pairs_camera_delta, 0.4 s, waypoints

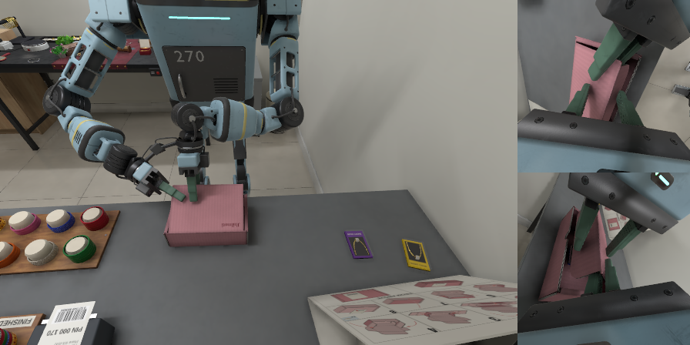R -214 69 645, 86 51 -9, 9 -33 -94, 7. L -179 56 658, 0 94 34, -9 -33 94, 49. Base. Camera 1374, 3 -72 -69

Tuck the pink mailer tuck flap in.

R: position x=+1 y=+4 z=+17 rotation rx=-7.9 ry=+0.1 rz=-1.3 grip=-7 | L: position x=-1 y=+6 z=+11 rotation rx=-1.0 ry=-0.3 rz=-0.4 grip=-3 | base forward=+0 left=+0 turn_left=+0.0
